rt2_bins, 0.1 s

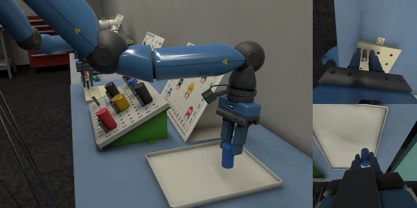R 493 -530 108, -15 1 -99, -9 -100 0, 29. L 531 444 46, 0 0 -100, 94 -34 0, 27. Base. Camera -27 -945 474, 54 76 -36, 81 -59 -4

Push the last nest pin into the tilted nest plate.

0 128 128 128 128 128 128 255 128 128 128 128 128 128 255 128 128 128
